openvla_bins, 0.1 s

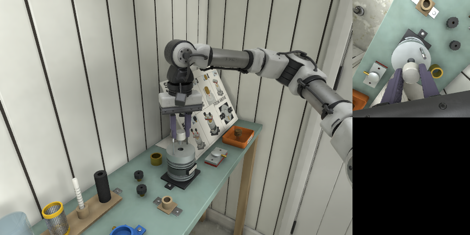R 12 46 610, 2 91 41, -97 11 -20, 29. Camera 445, -2 -91 -41

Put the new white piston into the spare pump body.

128 129 129 128 128 128 45
